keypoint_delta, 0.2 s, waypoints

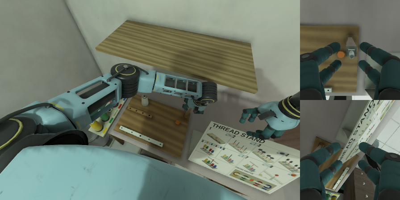R 379 395 131, 1 100 0, 11 0 -99, 29, tips 19 -23 131, 19 23 131, -19 23 131, -19 -23 131. L 237 546 288, 10 97 22, 93 -1 -38, 32, tips 19 24 131, 19 -24 131, -19 -24 131, -19 24 131. Base. Head 18 58. Camera 730, 0 85 53, 100 0 0

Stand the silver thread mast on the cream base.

R500500500498499505499499496t500500500i500500500m500500500r500500500 L498501501496500501509500497t500494500i500505500m500505500r500495500 B500500500 E499500
